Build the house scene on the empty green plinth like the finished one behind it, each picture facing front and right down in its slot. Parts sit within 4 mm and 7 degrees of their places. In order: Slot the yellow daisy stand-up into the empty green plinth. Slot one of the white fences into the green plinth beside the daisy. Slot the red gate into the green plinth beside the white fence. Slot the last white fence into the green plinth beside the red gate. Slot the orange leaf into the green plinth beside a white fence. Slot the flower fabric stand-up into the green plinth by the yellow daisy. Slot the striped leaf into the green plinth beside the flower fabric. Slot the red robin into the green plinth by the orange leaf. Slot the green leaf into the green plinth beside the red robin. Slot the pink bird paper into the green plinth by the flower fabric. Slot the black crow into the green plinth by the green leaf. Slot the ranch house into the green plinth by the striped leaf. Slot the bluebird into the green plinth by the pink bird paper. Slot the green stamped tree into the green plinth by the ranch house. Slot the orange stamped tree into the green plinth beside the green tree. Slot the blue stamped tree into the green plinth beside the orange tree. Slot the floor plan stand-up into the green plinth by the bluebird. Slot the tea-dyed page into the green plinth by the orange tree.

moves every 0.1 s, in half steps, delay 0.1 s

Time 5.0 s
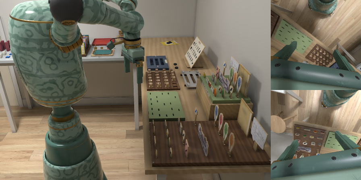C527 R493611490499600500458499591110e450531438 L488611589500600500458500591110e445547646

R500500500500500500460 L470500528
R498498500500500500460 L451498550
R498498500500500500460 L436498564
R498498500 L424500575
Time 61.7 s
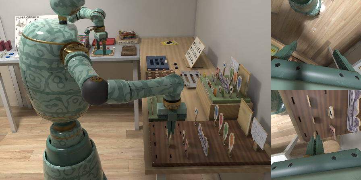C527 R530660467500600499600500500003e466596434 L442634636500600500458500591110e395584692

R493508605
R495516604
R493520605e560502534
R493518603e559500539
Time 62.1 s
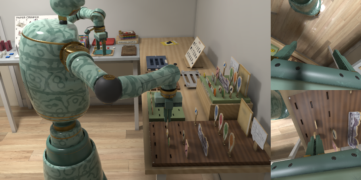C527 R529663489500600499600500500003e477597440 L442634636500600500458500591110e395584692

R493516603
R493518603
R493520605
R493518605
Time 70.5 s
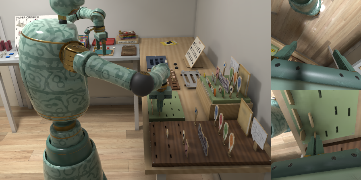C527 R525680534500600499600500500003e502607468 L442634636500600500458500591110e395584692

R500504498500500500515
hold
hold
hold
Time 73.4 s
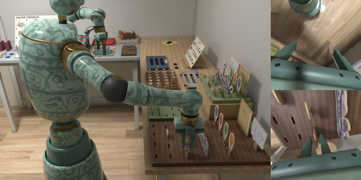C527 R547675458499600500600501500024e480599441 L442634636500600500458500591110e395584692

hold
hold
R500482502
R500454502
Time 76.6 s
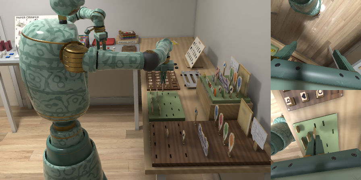C527 R534667590499600499600501500003e510606523 L442634636500600500458500591110e395584692

hold
hold
hold
hold
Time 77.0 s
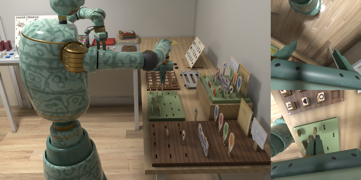C527 R534668591499600499600501500003e510606523 L442634636500600500458500591110e395584692

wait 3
R502514500
R502528500
R500530500
R500520500
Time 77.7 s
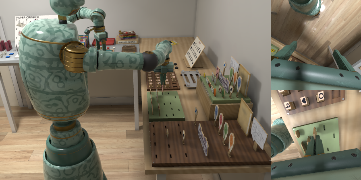C527 R534672591499600499600501500003e510608524 L442634636500600500458500591110e395584692

R500518500
R500522500
hold
hold
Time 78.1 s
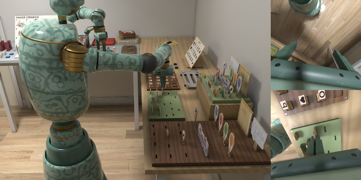C527 R534675591499600499600501500003e509610524 L442634636500600500458500591110e395584692

R500504498
hold
R500504500500500500515
hold
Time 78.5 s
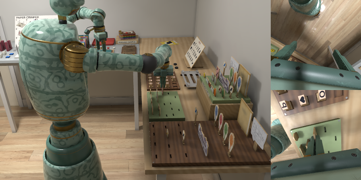C527 R534675591500600499600500500004e509610524 L442634636500600500458500591110e395584692

hold
R500496498
R499492494
R501476479
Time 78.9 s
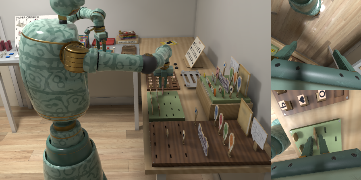C527 R534676591499600499600501500018e509610524 L442634636500600500458500591110e395584692

R504458458
R509454428
R511464402
R511480388e504494392
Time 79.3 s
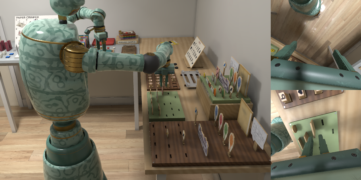C527 R535669583500600499600500500018e512606515 L442634636500600500458500591110e395584692

R512494384
R512502384
R512502384500500500504
R512502384
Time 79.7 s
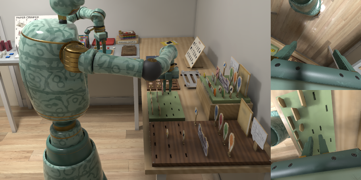C527 R538667557500600500600500500020e510605487 L442634636500600500458500591110e395584692

R511502386
R511502386
R511500386
R511500386
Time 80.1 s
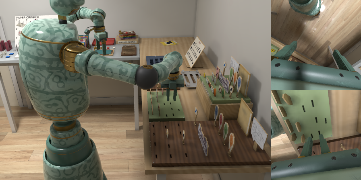C527 R541668533500600500600500500022e503603468 L442634636500600500458500591110e395584692

R512502384
R512502384
R512500386
R511500388
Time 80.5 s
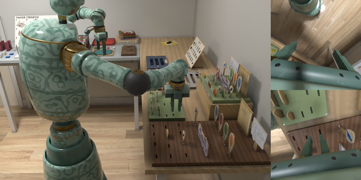C527 R543668509500600500600500500022e494601454 L442634636500600500458500591110e395584692

R511504386
R512512390
R511522396
R507532422
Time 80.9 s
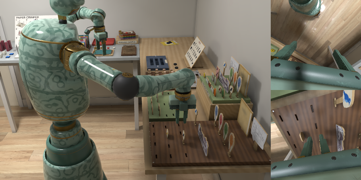C527 R546669488500600500600500500022e487600447 L442634636500600500458500591110e395584692

R504536450498500500500
R502524477
hold
hold
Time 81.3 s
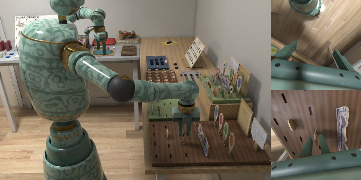C527 R547676476499600500600501500022e485601445 L442634636500600500458500591110e395584692

hold
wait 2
R500498502
hold
hold
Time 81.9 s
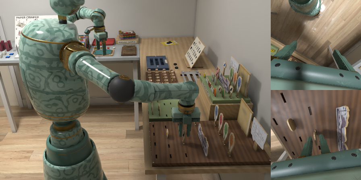C527 R547676477499600500600501500022e485601445 L442634636500600500458500591110e395584692

hold
R498500500500500500478
hold
hold
hold
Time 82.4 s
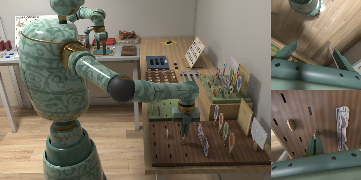C527 R547676477499600500600501500003e485601445 L442634636500600500458500591110e395584692

R500486500
R500460500
R499432502
R496414509
R491424531
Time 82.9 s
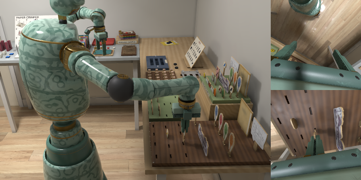C527 R547666477500600500600500500003e483598444 L442634636500600500458500591110e395584692

R485456564
R479490588
R478508600
R477518598
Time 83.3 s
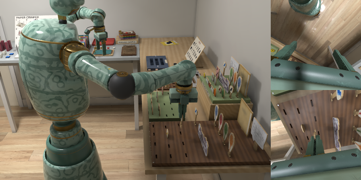C527 R544658491500600499600500500003e488598448 L442634636500600500458500591110e395584692

R477520597e536506536
R477520597
R477518598
R477520598
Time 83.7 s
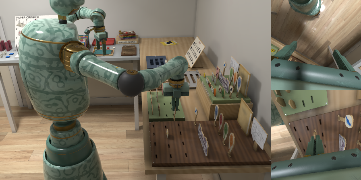C527 R539662511499600499600501500003e496600456 L442634636500600500458500591110e395584692

R478520594
R479522582
R485520562
R491516537
